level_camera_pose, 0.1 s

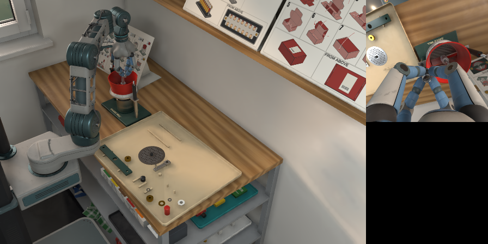R -259 989 1592, -1 100 0, 44 0 90, 16, tips 0 -17 157, 18 0 157, 0 17 158, -17 0 157. Base. Camera 1263, 0 63 78, 100 -1 0
R435747648499600500544500590016t500500500i500500500m500500500r500500500 B500500500

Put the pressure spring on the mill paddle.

R434746652500600500541500591001t500506497i493500497m499490495r508500496
